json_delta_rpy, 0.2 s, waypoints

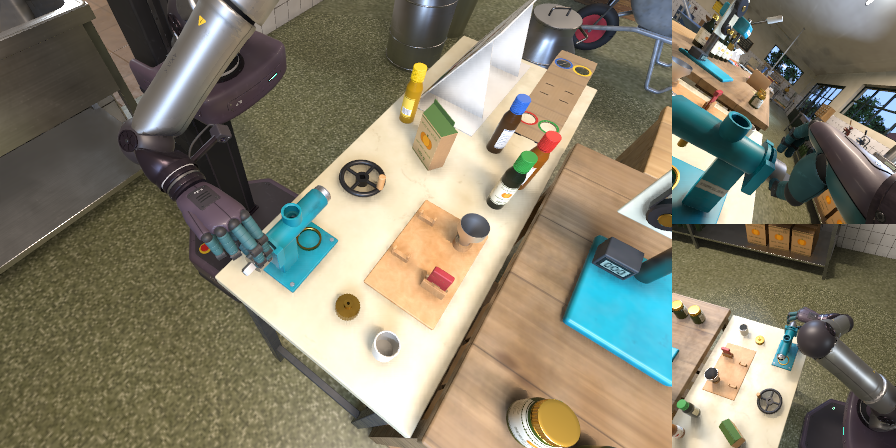R 440 -307 144, 53 -11 -84, 83 -11 54, 39, tips 15 19 124, 24 73 126, 7 73 125, -10 40 64, -21 39 57. Base. Camera 676 -454 649, -26 46 -85, 83 55 4

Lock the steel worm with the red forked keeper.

{"arm": {"position": {"x": 5.1, "y": -6.8, "z": 34.0}, "rotation": {"roll": 2.5, "pitch": -0.4, "yaw": -4.1}, "grip": 0.33, "thumb": {"thumb_x": 0.0, "thumb_y": 3.1, "thumb_z": -0.1}, "index": {"index_x": 0.0, "index_y": -3.7, "index_z": 0.0}, "middle": {"middle_x": 0.0, "middle_y": -2.4, "middle_z": 0.0}, "ring": {"ring_x": 0.0, "ring_y": 0.3, "ring_z": 2.0}, "little": {"little_x": 0.5, "little_y": -0.3, "little_z": 2.0}}, "base": {"forward": 0.0, "left": -0.1, "turn_left": 0.0}}
